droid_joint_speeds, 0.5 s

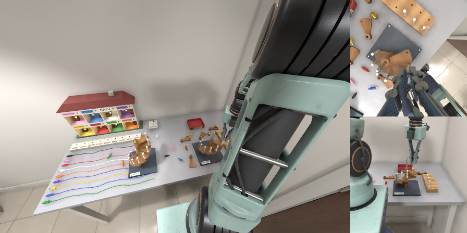R joints 26 10 -12 122 3 49 -3, 333 -228 224, 0 0 -100, -60 -80 0, 8. Torso joints 386. Base. Camera 2 118 729, 73 -15 -67, -21 -98 0

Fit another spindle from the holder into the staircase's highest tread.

[0.01, 0.04, 0.00, 0.05, 0.03, -0.11, -0.02, 1.00, 0.000, 0.000, 0.000, 0.000]
